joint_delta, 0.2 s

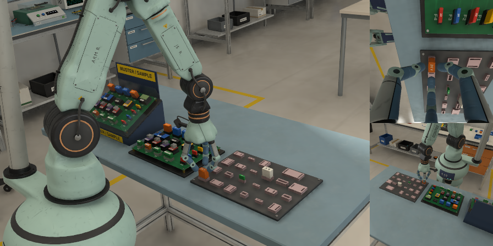R joints 20 16 135 5 23 4, 303 -122 50, 0 -1 -100, 87 -49 0, 30, tips 0 -23 147, 19 12 146, -20 11 146. Torso joints 286. Base. Camera -528 -937 740, 62 66 -43, 69 -72 -9

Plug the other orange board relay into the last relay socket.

R503519505525473476501t500500500i500500500m500500500 B500500500
